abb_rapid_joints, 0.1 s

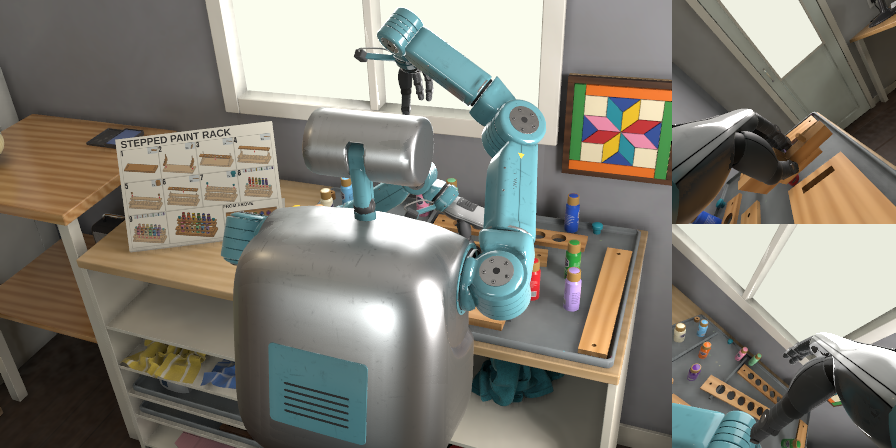R joints 132 -4 -59 70 69 -115 66, 509 41 435, 0 0 -100, 100 0 0, 96, tips 15 -12 123, 23 106 124, 6 106 125. L joints 70 5 -54 103 73 -72 -11, 420 -136 144, -8 -28 -96, 1 96 -29, 8, tips 15 -35 124, 24 -58 125, 7 -57 125. Torso joints 178. Base. Camera -887 -479 1082, 75 40 -53, 41 -91 -10
T_ROB_R: MoveAbsJ [132.1,-3.5,-59.2,70.1,68.8,-115.3,66.3], vmax, fine, tool0;
T_ROB_R: g_MoveTo 96.0;
T_ROB_R: Set_thumb [15.1,-12.0,123.1];
T_ROB_R: Set_index [23.3,105.5,124.3];
T_ROB_R: Set_middle [6.2,106.3,125.3];
T_ROB_L: MoveAbsJ [70.4,5.4,-54.1,102.6,73.4,-72.1,-11.2], vmax, fine, tool0;
T_ROB_L: g_MoveTo 7.5;
T_ROB_L: Set_thumb [15.2,-35.2,124.3];
T_ROB_L: Set_index [23.6,-57.9,125.0];
T_ROB_L: Set_middle [6.5,-57.4,125.5];
Set_torso [177.8];
Set_base [0.0,0.0,0.0];

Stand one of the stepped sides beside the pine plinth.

T_ROB_R: Set_thumb [15.0,-12.0,123.1];
T_ROB_R: Set_index [23.3,105.6,124.3];
T_ROB_R: Set_middle [5.5,106.3,125.3];
T_ROB_L: MoveAbsJ [70.1,2.2,-54.6,97.9,72.9,-69.5,-14.1], vmax, fine, tool0;
T_ROB_L: g_MoveTo 0.0;
T_ROB_L: Set_thumb [15.4,-45.2,121.3];
T_ROB_L: Set_index [23.1,-54.0,123.9];
T_ROB_L: Set_middle [5.9,-52.2,122.9];
Set_base [0.0,-0.2,0.0];
